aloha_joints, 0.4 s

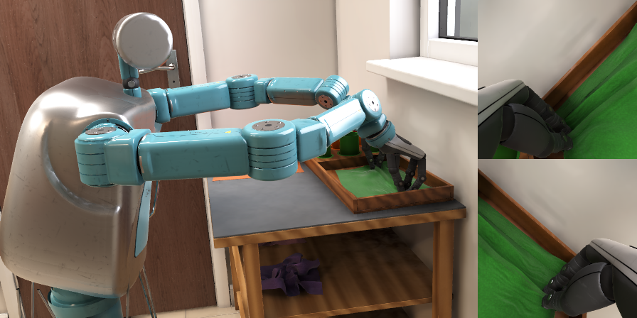R joints 112 17 -85 63 60 -68 50, 770 -100 24, 0 1 -100, 100 1 0, 0, tips 15 39 125, 22 50 125, 2 47 124. L joints 115 16 -91 63 63 -66 53, 768 100 24, 0 0 -100, -100 -1 0, 0, tips 15 -39 125, 21 -50 126, 3 -46 123. Torso joints 71. Base. Camera 359 -1169 442, 4 96 -28, 99 -7 -9
[2.004, 0.285, -1.593, 1.103, 1.106, -1.158, 0.931, 0.00, 0.015, -0.039, 0.125, 0.021, -0.050, 0.126, 0.003, -0.046, 0.123, 1.949, 0.288, -1.488, 1.098, 1.045, -1.189, 0.880, 0.00, 0.015, 0.039, 0.125, 0.022, 0.050, 0.125, 0.002, 0.047, 0.124, 0.071, 0.000, 0.000, 0.000]

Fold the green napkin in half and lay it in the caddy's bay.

[2.016, 0.285, -1.586, 1.107, 1.113, -1.175, 0.928, 0.00, 0.020, -0.076, 0.106, 0.018, -0.025, 0.112, 0.005, -0.039, 0.119, 1.960, 0.289, -1.481, 1.103, 1.049, -1.206, 0.878, 0.00, 0.019, 0.077, 0.106, 0.018, 0.027, 0.113, 0.005, 0.039, 0.119, 0.070, 0.000, 0.000, 0.000]
